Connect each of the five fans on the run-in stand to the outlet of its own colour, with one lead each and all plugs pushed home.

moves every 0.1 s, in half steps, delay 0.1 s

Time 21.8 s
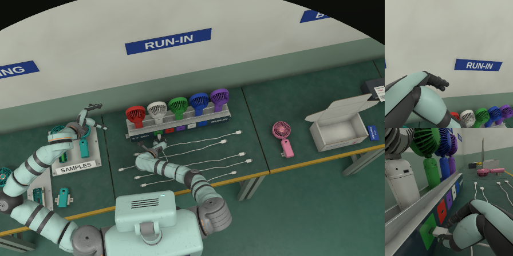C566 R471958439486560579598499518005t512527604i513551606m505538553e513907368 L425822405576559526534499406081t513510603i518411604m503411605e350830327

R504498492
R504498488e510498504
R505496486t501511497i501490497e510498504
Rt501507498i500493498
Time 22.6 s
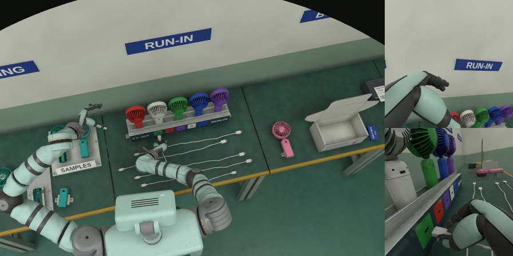C566 R471958437486559579598499519006t513526604i513551606m505537553e515908369 L425822405576559526534499406081t513510603i518411604m503411605e350830327

R500490504498496502500
R500494504
R502500504
R502504504
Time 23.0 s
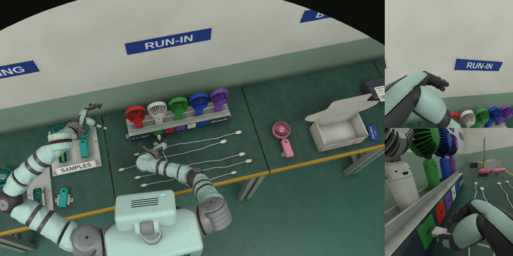C566 R471958438484560578598500520006t513526604i513551606m505537553e516907369 L425822405576559526534499406081t513510603i518411604m503411605e350830327

R502504504
R502500504
hold
R502496504
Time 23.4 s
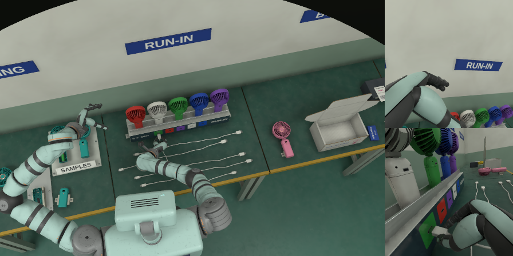C566 R471959439484560578598500520006t513526604i513551606m505537553e515907369 L425822405576559526534499406081t513510603i518411604m503411605e350830327

R502496504t502510497i502490497
Rt502512496i502489496
R502496502t502513496i502487496
Rt502514496i502486495m500500499
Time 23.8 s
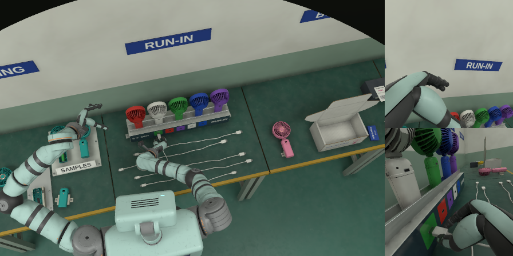C566 R471959439484560578598500520005t513527604i513551606m505538553e514907369 L425822405576559526534499406081t513510603i518411604m503411605e350830327

Rt503515495i503484494
R502498502502500502500t503518493i503481492
R500498504508502506500t504527488i505472486m500500501
R500498506514504511500t505531485i507470484
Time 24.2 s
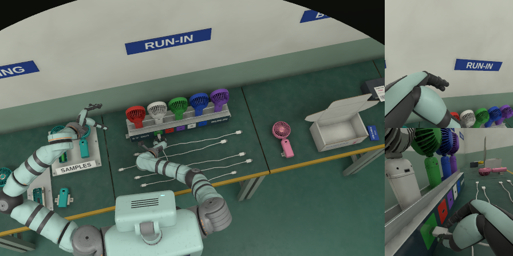C566 R471959439483560579598501520005t512527604i513551606m505538553e514907369 L425822405576559526534499406081t513510603i518411604m503411605e350830327

R498498508516506511500i507469483
R498500510518506511500t506531485m500500499
R498500512518506509500t506529486i506470484
R496500512516506509500t507527488i506472486
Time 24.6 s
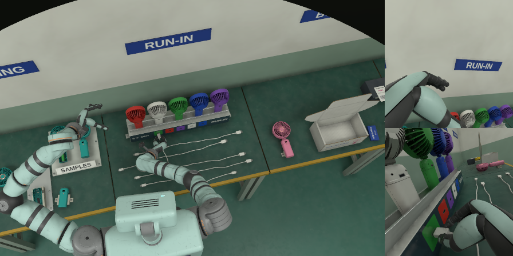C566 R470958440483549585598506516004t511528604i513551606m506537553e512908367 L426822404576559526534499406081t513510603i518411604m503411605e350830327

R497498514510506506500t506525489i505474487
R497496514504506504500t507523491i505476489
Rt507521492i505477490
Ri504477490
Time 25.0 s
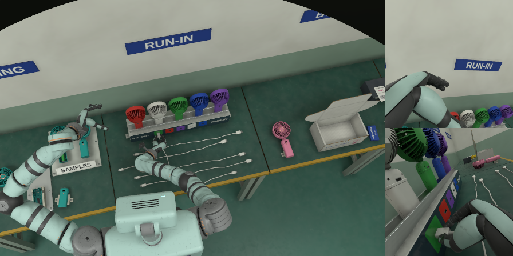C566 R470959442485542590599509512004t510528604i513551606m506537552e507907366 L426822404576559526534499406081t513510603i518411604m503411605e350830327

Rt507520492i504478490
hold
Rt505515495i502482493
R502496504t502505499i500494499
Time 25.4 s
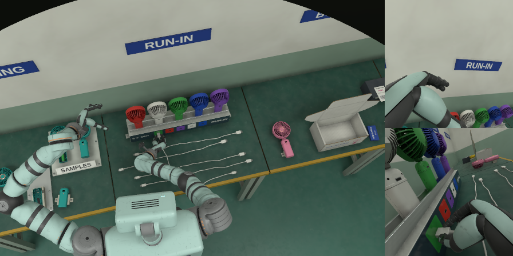C566 R469959442485542590599509512003t511529603i514551606m506537552e506907365 L426822404576559526534499406081t513510603i518411604m503411605e350830327

R506498498t500499500i499500500
R506498494t500499500i500501500
R504498494t500498500i500501500
Rt500498500i500502500
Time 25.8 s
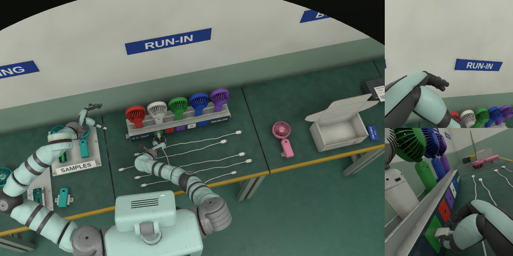C566 R470959442485542590599509512007t510526604i513553606m506537552e508907366 L425822405576559526534498406081t513510603i518411604m503411605e350830327

Rt500495500i500506499m500500502
R504496496t501495500i500505499m500500503
R504494494t502497500i500503499m500500505
R507482486m500500505
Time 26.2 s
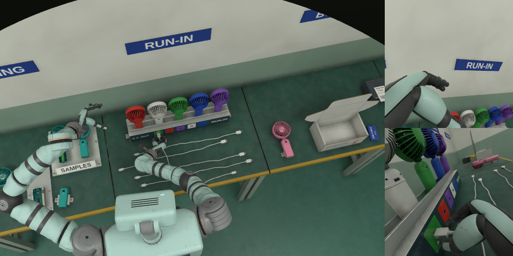C566 R470959441485542590599509512013t510522604i513557605m506537554e508908366 L425822405576559526534499406081t513510603i518411604m503411605e350830327

R513468478m500500505e544504514
R525456469498494500500m500500505e571502521
R541448464496490498500t501500501m500499503e593500522
R556438460494486494500m500500502e607492522
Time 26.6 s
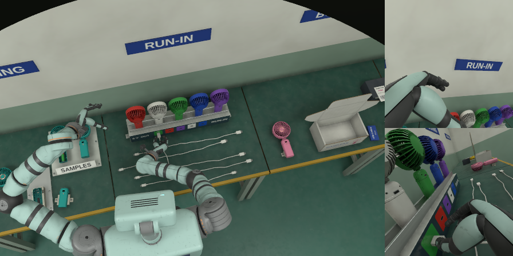C566 R472953437484543589599509514014t512521604i513558605m506537560e519909368 L425822405576559526534498406081t513510603i518411604m503411605e350830327

R566432456492484492500e613482522
R570428455492482492500e611472518
R570426457492482494500e604464512
R568426457492482492500e598456508
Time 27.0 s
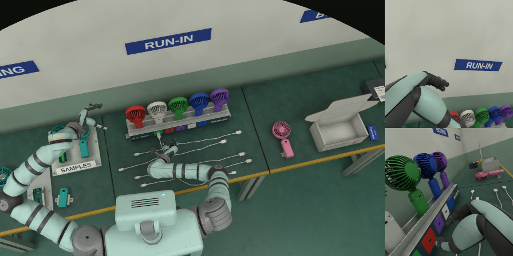C566 R483941429476548585597506524014t513521605i513558605m506537562e543905373 L426822405576559526533499406081t513510603i518411604m503411605e350830327

R568428457492482492500e594450504
R570428457492482492500e592446498
R570428457492482492500e588440489
R568426457492482492500e587434483
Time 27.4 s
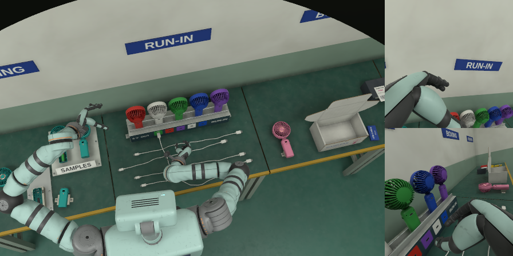C566 R500923417466556576592503539014t513521605i513558605m506537562e565894373 L426822405576559526533499406081t513510603i518411604m503411605e350830327

R558430456492482494500e579452467
R529448465494482496500e547554412
R517468483e497648358
R524482495502500498500e454660346
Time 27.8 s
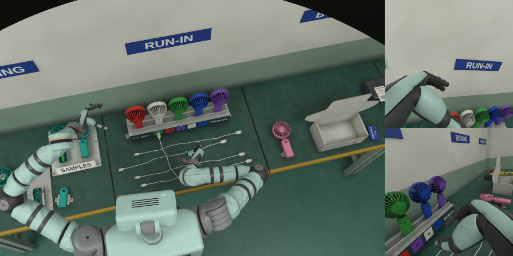C566 R510910408458562566585503552014t513521605i513558605m506537562e581891362 L426822405576559526533499406081t513510603i518411604m503411605e350830327

R522494499504506496500e456598398
Re478534459
R502500502502502500500
R502498500
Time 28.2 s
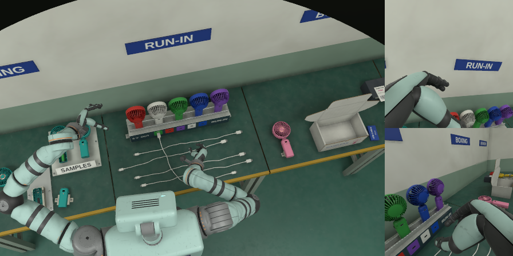C566 R514908407459562567586501551014t513521605i513558605m506537562e574912341 L426822404576559526534499406081t513510603i518411604m503411605e350830327

hold
hold
hold
hold
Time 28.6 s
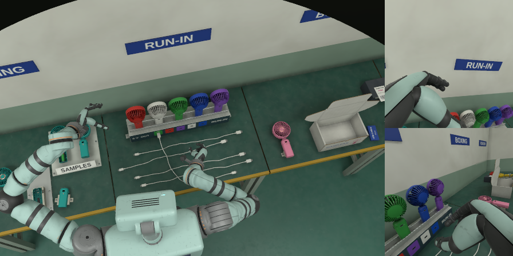C566 R514908408459562567586501551014t513521605i513558605m506537562e574912341 L426822405576559526534498406081t513510603i518411604m503411605e350830327

hold
R500498500
R498498500
hold
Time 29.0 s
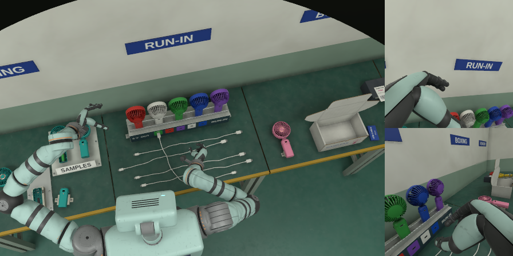C566 R514908408459562567586501551014t513521605i513558605m506537562e574912341 L426822405576559526534499406081t513510603i518411604m503411605e350830327

hold
hold
B500496500
B500488500
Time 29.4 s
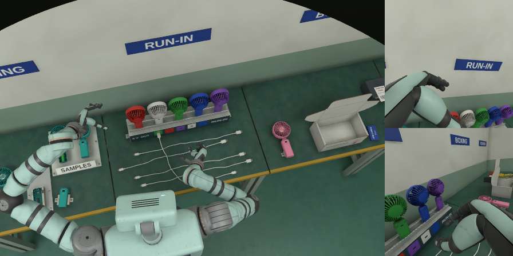C566 R514908408459562567586501551014t513521605i513558605m506537562e573912341 L426822405576559526534499406081t513510603i518411604m503411605e350830327

B501479500
B501471500
B501462500
B501455500
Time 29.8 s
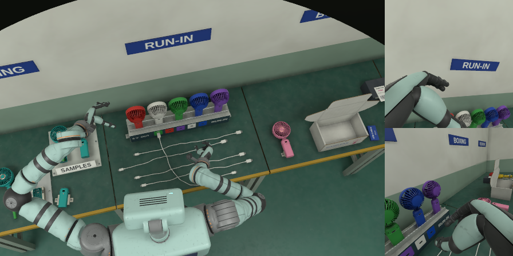C566 R523908410459562567586501551014t513521605i513558605m506537562e582912343 L435822407577559526534498406081t513510603i518411604m503411605e359830330

B501449499
B501444499
B502439500
B502435500
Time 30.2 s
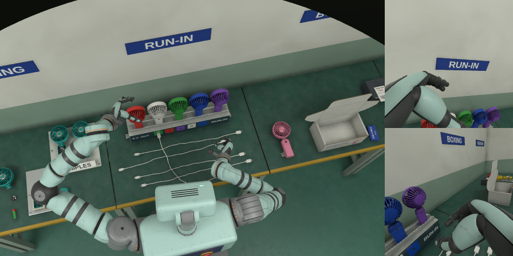C566 R547908416459562567586501551014t513521605i513558605m506537562e603912348 L459822413576559526533499406081t513510603i518411604m503411605e380830335

B502433499
B502431499
B502431500
B502433500
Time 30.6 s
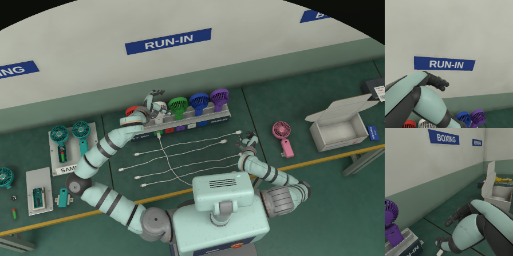C566 R576908424460562567586501551014t513521605i513558605m506537562e632912356 L488822421576559526533498406081t513510603i518411604m503411605e409830342

B501436500
B501439500
B502444499
B502450499
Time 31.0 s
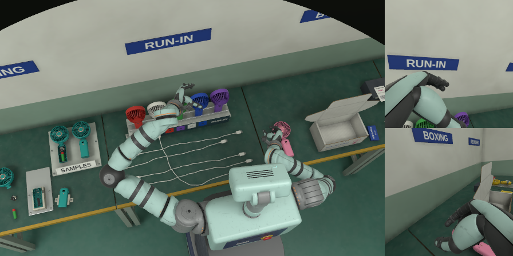C566 R604909431459562567586501551014t513521605i513558605m506537562e660912363 L516822428576559526533499406081t513510603i518411604m503411605e437830349

B501457500
B501464500
B501472500
B500480500
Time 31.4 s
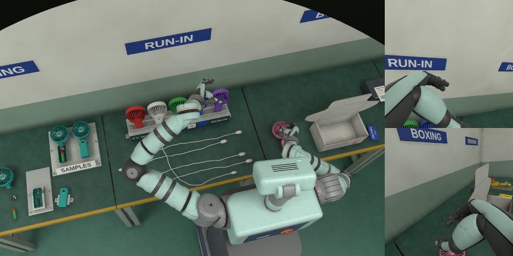C566 R622909435459562567586501551014t513521605i513558605m506537562e679912368 L534822433576559526533499406081t513510603i518411604m503411605e456830354

B500489500
hold
hold
hold
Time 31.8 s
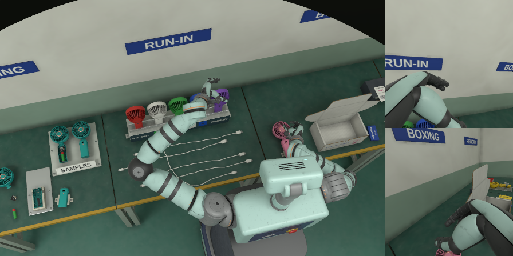C566 R626909436459562567586501551014t513521605i513558605m506537562e684912369 L538822433576559526533499406081t513510603i518411604m503411605e461830356

hold
hold
hold
hold
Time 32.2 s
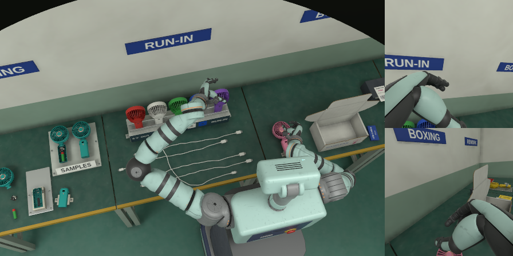C566 R625908436460562567586501551014t513521605i513558605m506537562e684912369 L537822433577559526533499406081t513510603i518411604m503411605e461830356

Li499500500m500510501
Li497500500m500536490
Li496500500m501549470
Li496500500m502538462
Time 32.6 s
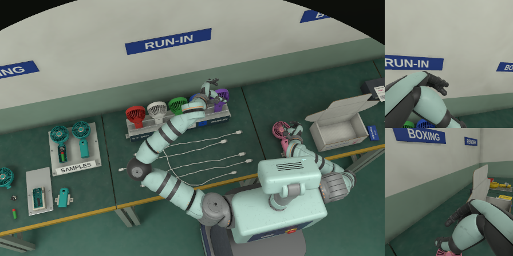C566 R625908436460562567586501551014t513521605i513558605m506537562e684912369 L537822433576559526533499406075t513510603i516411604m503435602e461830356

Lm502518470
Lm501505486
Lm500502494
Lm500501496
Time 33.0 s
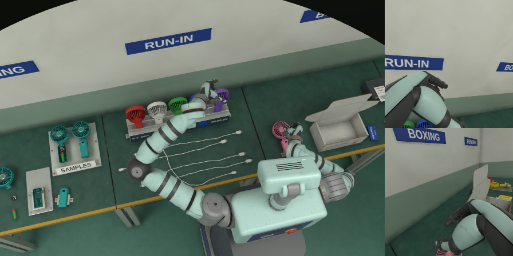C566 R625908436460562567586501551014t513521605i513558605m506537562e684912369 L537822433576559526533499406060t513510603i513412604m505463566e461830356

L502498498m500500497
L510508498498506500500
L524528499496516498500e502510508
L540550498496528494500e502516510
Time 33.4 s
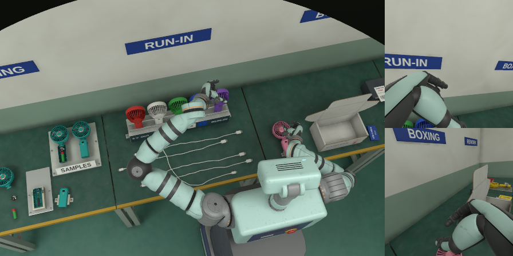C566 R625908436460562567586501551014t513521605i513558605m506537562e684912369 L539824433577559523530497405060t513511603i513412604m505463563e461831357

L556566496496538490500e501528516
L566580495499542484500e505538524
L568588491501542478500e507546526
L568594491505538470500e507556526
